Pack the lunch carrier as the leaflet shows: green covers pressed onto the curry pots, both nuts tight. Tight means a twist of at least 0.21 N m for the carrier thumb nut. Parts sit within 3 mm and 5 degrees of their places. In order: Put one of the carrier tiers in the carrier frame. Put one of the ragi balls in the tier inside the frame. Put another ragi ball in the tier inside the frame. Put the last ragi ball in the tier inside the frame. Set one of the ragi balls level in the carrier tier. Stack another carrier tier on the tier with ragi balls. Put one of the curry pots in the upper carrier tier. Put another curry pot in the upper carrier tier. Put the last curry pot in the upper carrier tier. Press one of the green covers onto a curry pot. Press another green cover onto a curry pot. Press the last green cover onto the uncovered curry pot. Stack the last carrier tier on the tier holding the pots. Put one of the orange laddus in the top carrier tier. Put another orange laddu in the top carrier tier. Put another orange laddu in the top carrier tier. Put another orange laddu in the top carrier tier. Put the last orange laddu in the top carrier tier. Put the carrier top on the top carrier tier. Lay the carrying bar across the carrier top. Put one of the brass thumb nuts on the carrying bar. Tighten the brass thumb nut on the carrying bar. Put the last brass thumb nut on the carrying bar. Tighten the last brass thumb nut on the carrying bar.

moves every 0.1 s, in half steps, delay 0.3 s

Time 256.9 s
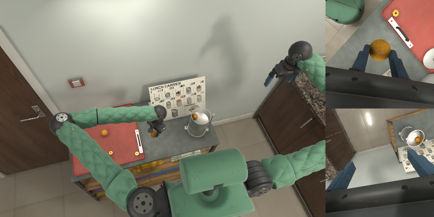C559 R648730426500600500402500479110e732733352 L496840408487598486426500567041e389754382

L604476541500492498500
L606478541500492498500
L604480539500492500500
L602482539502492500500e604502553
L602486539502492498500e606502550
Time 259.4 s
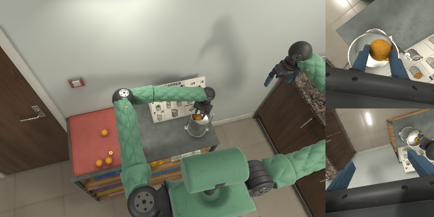C559 R648730426500600500402500479110e732733352 L571840439490598484414500552041e455760419

L496520497
L497544495
L497562495
L497562495e518538502
L497554495
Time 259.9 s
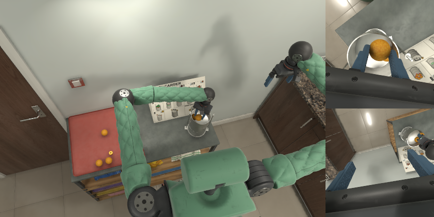C559 R648730426500600500402500479110e732733352 L571843439490598484414500552041e455761419

L497538495
L497522495
L497516495
hold
hold
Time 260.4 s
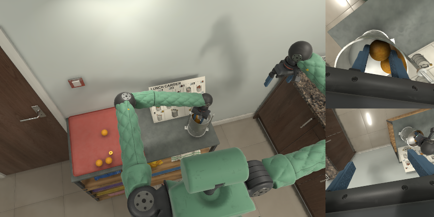C559 R648730426500600500402500479110e732733352 L570857438490598484414500552041e456769419

hold
L498498498
hold
hold
L501498496
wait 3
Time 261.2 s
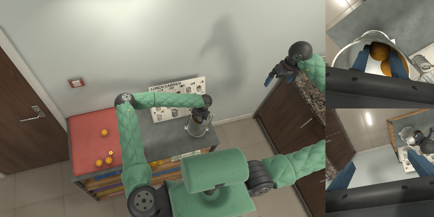C559 R648730426500600500402500479110e732733352 L570858438490598484414500552041e456770419

L498498498500500500503
hold
hold
hold
hold
hold
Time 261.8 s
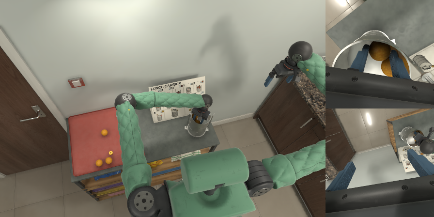C559 R648730426500600500402500479110e732733352 L570859438490598484414500552044e456770419

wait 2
L496488497
L496476497
L498456498
L498440498e504472503
L490414498e497452504
Re498494502 L478400498
L456414495500496500500
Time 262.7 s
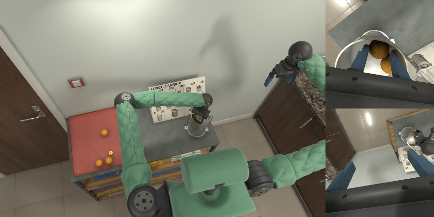C559 R648730426500600500402500479110e732733352 L570855438490598484414500552044e456768419

L438436496500492500500
L410476492498486500500
L391490497498480500500
L380502497500476500500
L383504495500474502500
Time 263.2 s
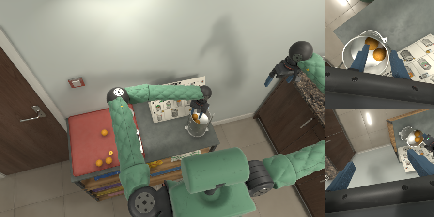C559 R648730426500600500402500479110e732732352 L565835438491598485413500550044e446755417

L383508493500474502500e407504453
L385510494500476500500e412502450
L383512495500476500500e409506443
L383514495500476500500e418508443
L380518497500474500500
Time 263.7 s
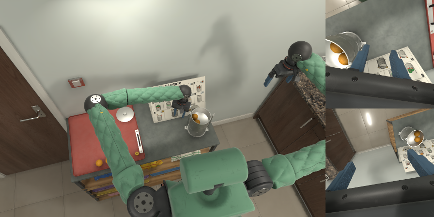C559 R648730426500600500402500479110e732733352 L534835437494598482405500531044e419756406

L380522497498474500500
L385520495498476500500
L383524495500476502500e435512436
L387524496500476502500e441508437
L387524496500476500500e445510436
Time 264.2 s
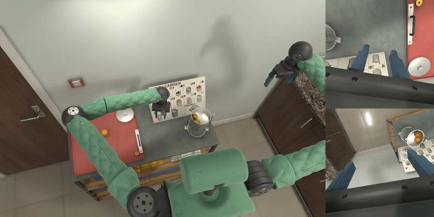C559 R648730426500600500402500479110e732733352 L504839437499598481400501509044e395757388

L385528495500476500500e444512432
L387530496500476500500e453512438
L389528496500476500500
L384528497500474500500
L387532496500476502500
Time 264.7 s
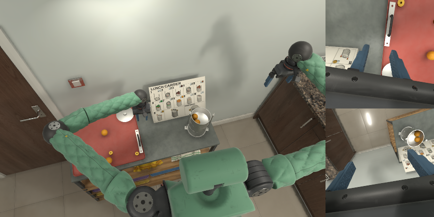C559 R648730426500600500402500479110e732733352 L474847436503598481401500487044e378759369

L385530495502476502500e470512445
L389528496502476500500e473504450
L385530495500474500500e475506450
L387530496500474500500e479514453
L388528498500476500500e483512460
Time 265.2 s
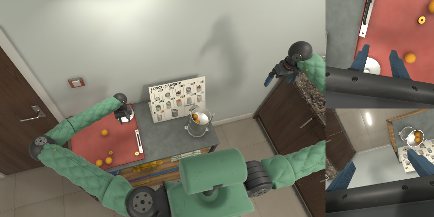C559 R648730426500600500402500479110e732733352 L445855436507598482406500466044e366762351

L391542495500476500500e489516471
L399550496500476500500
L427556498502480500500
L458560498502484502500
L480552498500488502500
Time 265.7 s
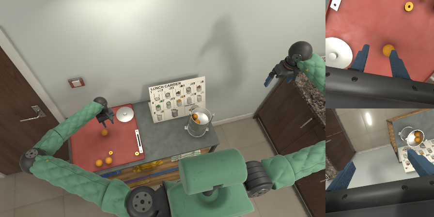C559 R648730426500600500402500479110e732734352 L416864435511598483416500446044e360764337

L492538498500490500500
L498520498
hold
hold
hold
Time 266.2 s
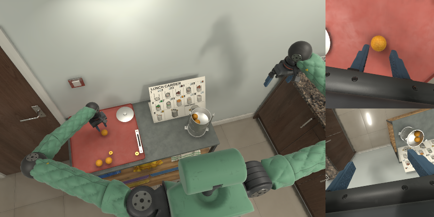C559 R648730426500600500402500479110e732733352 L405878435513598485425500434044e360770335

hold
hold
L498520500500500500512
L500544500e513518527
L500558498e515524529
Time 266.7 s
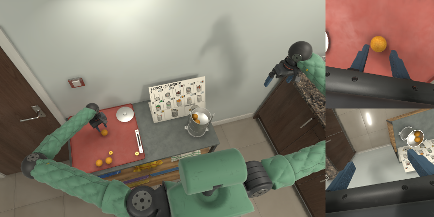C559 R648730426500600500402500479110e732734352 L405879435513598485425500434044e360770335

L500554498e515526527
L498542498e512522521
L500526498
L499512496
L499502496
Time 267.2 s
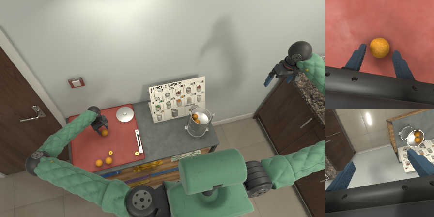C559 R648730426500600500402500479110e732734352 L405890435513598485425500434056e361774338

hold
hold
L500498500502500500483
hold
L498498498500500500500
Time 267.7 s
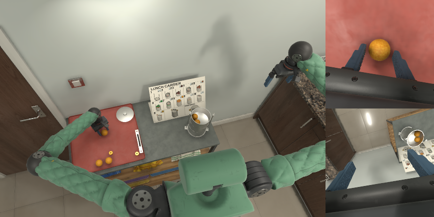C559 R648730426500600500402500479110e732734352 L405893435513598485425500434056e362775339

hold
L500496498
L500484498
L500466498
L500446498
L505428497
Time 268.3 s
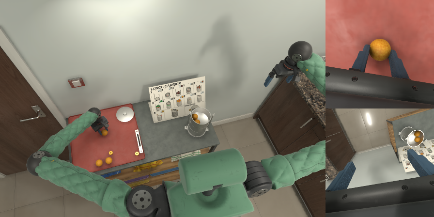C559 R648730426500600500402500479110e732734352 L405893435513598485425500434041e362775339

L519408498e495466497
L537398497e497462504
L559402500e502466513
L578414499e507478524
L594434500e515486540
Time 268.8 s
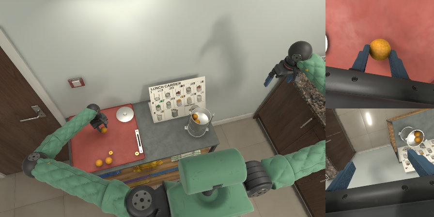C559 R648730426500600500402500479110e732734352 L407879435513598486425500434041e360770335

L602450500e519488549
L610460499
L613460498500498500500
L611464497
L609466497e534496566
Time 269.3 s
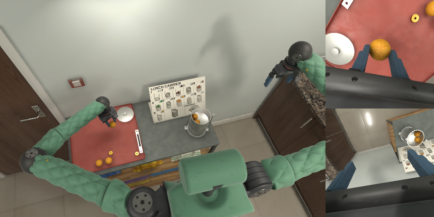C559 R648730426500600500402500479110e732734352 L425860436513598486425500434041e361763340

L613464498e537490571
L612464500e539490571
L608466499e541498569
L612462500e548494575
L611464497e552492576
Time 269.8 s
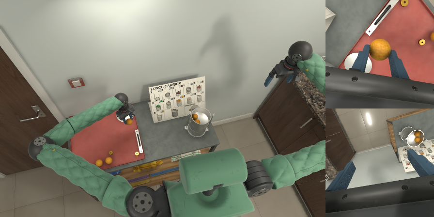C559 R648730426500600500402500479110e732733352 L457850436512598486426500433041e368760354

L609464497500498498500e557496574
L611464497e561494575
L613466498e568492579
L612468500
L610470499
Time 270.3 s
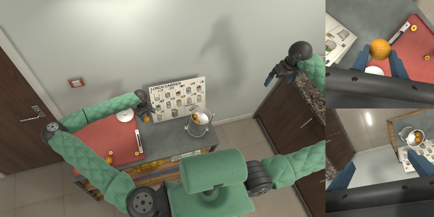C559 R648730426500600500402500479110e732733352 L485842437512598486426500433041e379758371

L611472497
L615474496e587496574
L615476496e591494573
L615478498e596496570
L612482500500498500500e595504564
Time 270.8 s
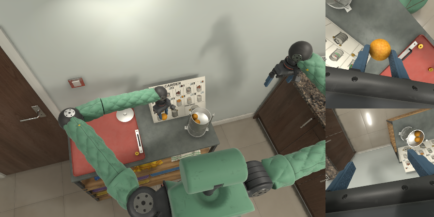C559 R648730426500600500402500479110e732733352 L512835437513598486426500433041e396756389

L615480498e600504561
L615484498e605504558
L613486498e606506554
L616490499e610508550
L613494498e609510544
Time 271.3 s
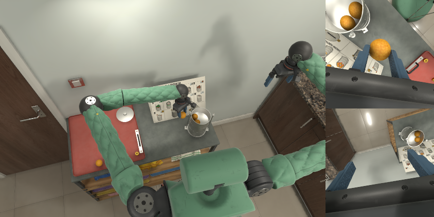C559 R648730426500600500402500479110e732733352 L545830437513598486427499432041e419754406

L596506497e597514536
L576520497
L547536497
L527542497
L511542498
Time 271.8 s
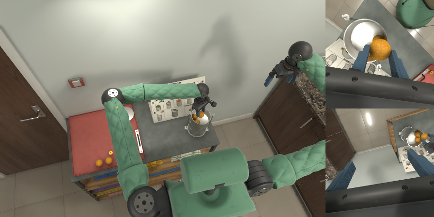C559 R648730426500600500402500479110e732732352 L571828438512598485427499432041e444755417

L502534498
L500518498
L501504496
hold
hold
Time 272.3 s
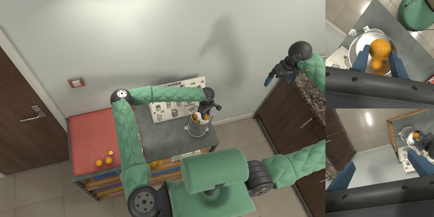C559 R648730426500600500402500479110e732732352 L581839438513598486427500432041e452761419

hold
hold
L496496497
L496496497
L496496497
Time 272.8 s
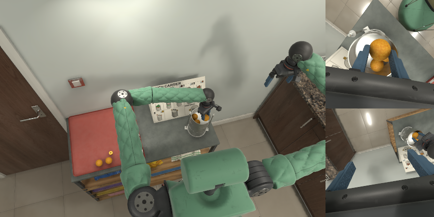C559 R648730426500600500402500479110e732732352 L582840438513598486427500432041e453762419

hold
hold
L498520498
L496544497e514530501
L497562495e518536502
L499564496
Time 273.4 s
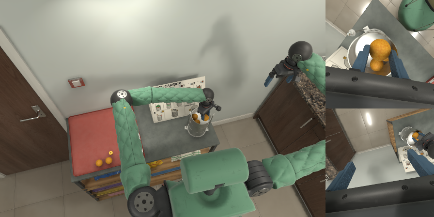C559 R648730426500600500402500479110e732732352 L581840438513598486427500432041e452762419

L501556494
L501536496
L499522496
L499514496
hold
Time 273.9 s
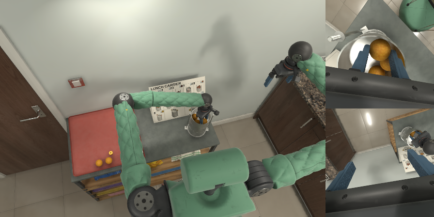C559 R648730426500600500402500479110e732732352 L581853437513598486427500432041e454770419

hold
hold
L498498498500498500503
hold
hold
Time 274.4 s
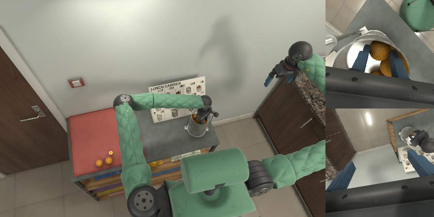C559 R648730426500600500402500479110e732732352 L582858437513598486427500432041e454772418

hold
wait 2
L498488498
L498476498
L498456498e504482503
L496438497e503468505
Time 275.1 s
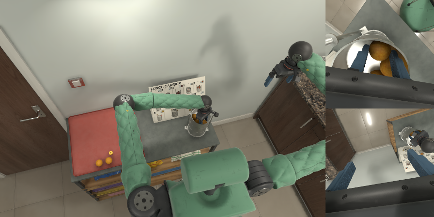C559 R648730426500600500402500479110e732732352 L582858437513598486427500431044e454772418

L491414494e495454503
L482404488500502500500
L462412484500504500500
L443442478502508500500
L418468471504518503500
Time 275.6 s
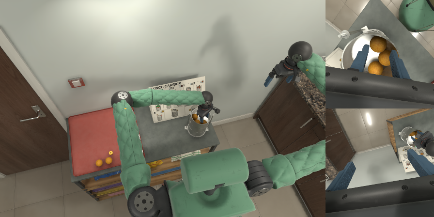C559 R648730426500600500402500479110e732733352 L580844437513598486427500431044e452765419

L399486466504526503500e427480475
L389500462503530505500
L387504461505530505500
L388508459505532505500
L389510462505532503500e417496457
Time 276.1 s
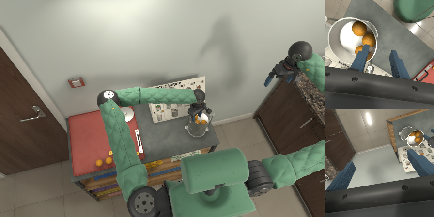C559 R648730426500600500402500479110e732732352 L565833431510599487420501440044e437756414

L391512462505530503500e421490454
L387514461507530504500
L388518459507532504500
L391514462505532503500
L391518462505530503500e419502433
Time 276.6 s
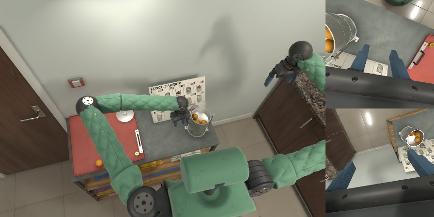C559 R648730426500600500402500479110e732732352 L534836421504600491406500467044e413752402

L393522463506530501500e422500430
L391522464508530502500e422502421
L393520464508530502500e423502415
L391530462506530501500e423512407
L395526463506530499500e428510402
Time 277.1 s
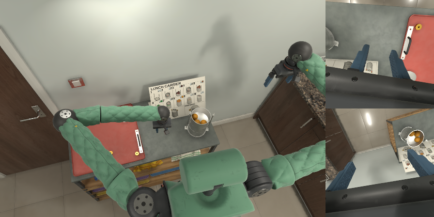C559 R648730426500600500402500479110e732733352 L506841412501600496400500494044e390753383

L395524465506532499500e432500399
L393528463506532499500
L395528463506530499500
L393528463506530499500
L395526463507530497500e449508376
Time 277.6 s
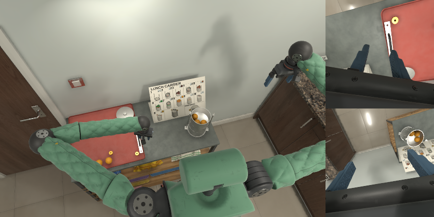C559 R648730426500600500402500479110e732733352 L478849403501600502403500522044e370753357

L395528463507530497500e458506373
L395526463507530497500e466504375
L395528463507532497500
L397528463507530497500
L397530463507530497500
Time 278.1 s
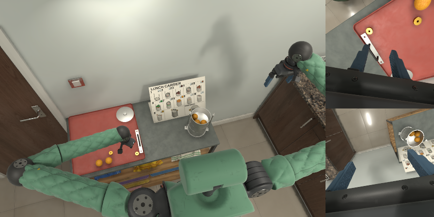C559 R648730426500600500402500479110e732733352 L454855395504600507411501545044e355755324

L399538464507530495500
L411546468505530495500
L435556477505526497500
L462558486502522498500
L483554493502516498500
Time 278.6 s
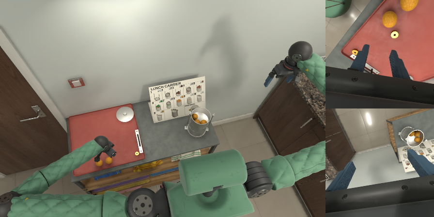C559 R648730426500600500402500479110e732733352 L425865385511599511428500570044e350759289

L495538497502512498500
L498518498
hold
L501496496
hold
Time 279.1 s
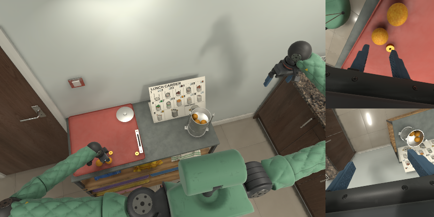C559 R648730426500600500402500479110e732733352 L418878383515598511440500580044e350761284

hold
hold
L502500500
L504500501
hold
